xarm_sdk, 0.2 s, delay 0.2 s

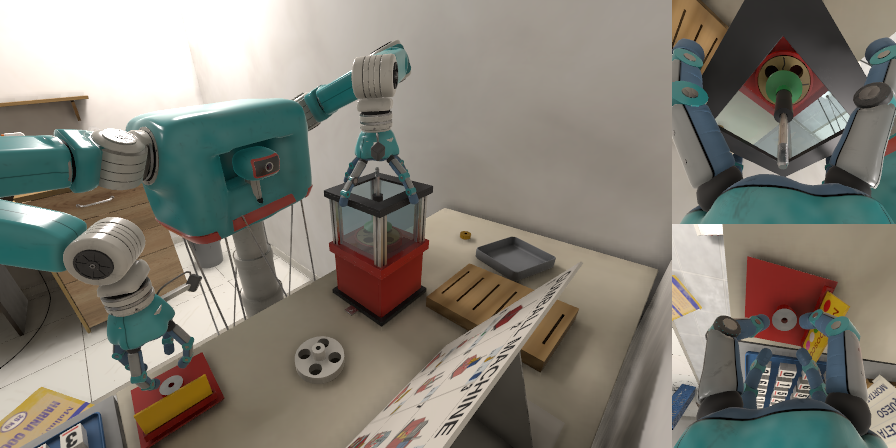R 310 -403 87, -1 0 -100, 70 -71 0, 47, tips 0 -30 123, 31 0 123, 0 31 123, -30 0 123. L 457 24 256, 0 0 -100, -21 -98 -1, 126, tips 0 91 111, 90 0 112, 0 -90 112, -91 0 112. Base. Camera 760 -479 484, -57 69 -45, 79 61 -7
right.set_servo_cartesian([310.3, -402.8, 86.7, -180.0, 0.4, 44.5])
right.set_gripper_position(317)
right.move_thumb(0.0, -29.7, 123.0)
right.move_index(30.8, 0.0, 123.3)
right.move_middle(0.0, 30.7, 123.5)
right.move_ring(-29.8, 0.0, 122.8)
left.set_servo_cartesian([456.7, 24.4, 256.3, -179.7, -0.2, -12.2])
left.set_gripper_position(850)
left.move_thumb(0.0, 90.6, 111.1)
left.move_index(89.8, 0.0, 111.8)
left.move_middle(0.0, -90.1, 111.9)
left.move_ring(-90.8, 0.0, 111.5)
base.move(0.0, 0.0, 0.0)

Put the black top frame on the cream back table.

right.set_servo_cartesian([310.7, -402.9, 112.1, -179.9, 0.5, 44.6])
right.set_gripper_position(314)
right.move_thumb(0.0, -29.7, 123.1)
right.move_index(30.2, 0.0, 123.1)
right.move_middle(0.0, 30.8, 123.4)
right.move_ring(-29.9, 0.0, 122.8)
left.set_servo_cartesian([456.7, 24.0, 256.3, -179.7, -0.2, -12.3])
left.move_thumb(0.0, 90.8, 111.0)
left.move_index(90.3, 0.0, 111.6)
left.move_middle(0.0, -90.2, 111.8)
left.move_ring(-91.1, 0.0, 111.3)
